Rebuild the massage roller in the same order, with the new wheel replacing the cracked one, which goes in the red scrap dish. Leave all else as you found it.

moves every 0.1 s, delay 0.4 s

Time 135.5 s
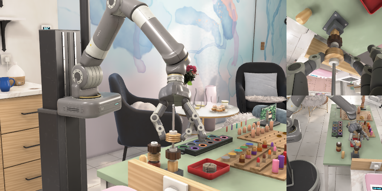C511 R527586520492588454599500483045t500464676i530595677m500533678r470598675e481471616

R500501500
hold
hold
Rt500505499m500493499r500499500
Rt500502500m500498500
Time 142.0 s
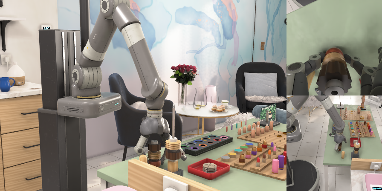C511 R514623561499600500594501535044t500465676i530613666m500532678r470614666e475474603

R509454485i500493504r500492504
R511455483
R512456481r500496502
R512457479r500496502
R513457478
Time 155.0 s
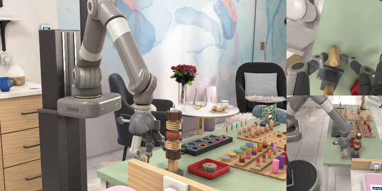C511 R502614537500600500550500587028t500473676i530622659m500524679r470625657e463475594

R500496500i500496503r500494505
R500489501t500511496i500498501r500497502
R501477500i500498501r500498502
R502463500i500498501r500498501
R504454499501498500500i500495503r500497502
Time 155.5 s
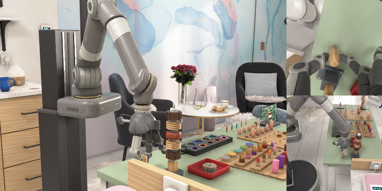C511 R502614537500600500550500587023t500476676i530611668m500522678r470613667e463475594

R508449498501495500500i500494503r500498501
R511448496500493500500
R514448496500492500500i500495502
R516449496500491501500i500494503
R517450495500489501500
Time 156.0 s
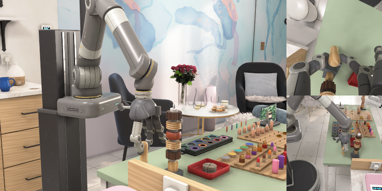C511 R503599536500600500549500587023t500476675i530608670m500522678r470606672e459469601

R518450495501489500500i500494503
R518450494501489500500
R520452493500488500500
R523454492500489500500
R526459489500490500500
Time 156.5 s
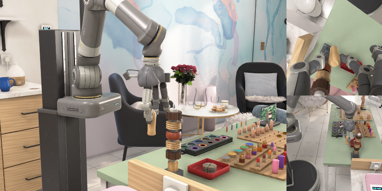C511 R511571534500600499533501594023t500476675i530599675m500522678r470603674e457465609

R529467485500492500500
R527479484500495501500
R521492487
R512499492
R505501497
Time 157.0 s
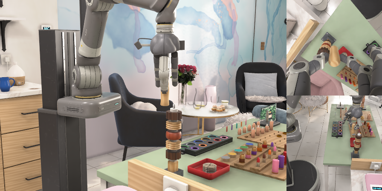C511 R522544530501600500513500599023t500476675i530595676m500522678r470603674e460467607

hold
hold
R499500499500500499500
hold
hold
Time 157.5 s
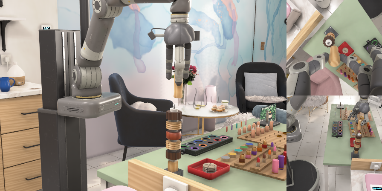C511 R531539524500600500509500600023t500476675i530595676m500522678r470603674e468473599

R498501497
R495502493
R492503489
R491504488
R493505491
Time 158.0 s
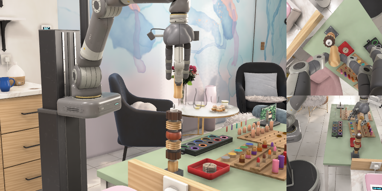C511 R531539524501600500509500600023t500476675i530595676m500522678r470603674e467473599

R496507496
R499508499
R500507500
R500506500
R500505500
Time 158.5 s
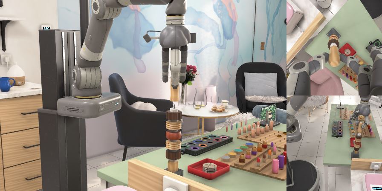C511 R527541519501600500509500600023t500476675i530595676m500522678r470603674e466475597

R500503500
R500501500
hold
hold
R500500500500521500500t500519492i500504498m500469486r500507495
